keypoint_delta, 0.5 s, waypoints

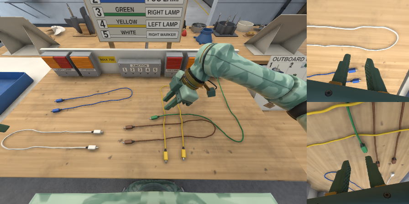R 54 339 247, -49 87 -3, 6 0 -100, 30. L -470 301 131, 3 99 15, -98 0 19, 29. Base. Head 0 53. Camera 428, 0 80 60, 100 0 0

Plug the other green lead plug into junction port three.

R484523502493500470515499474 L500500500
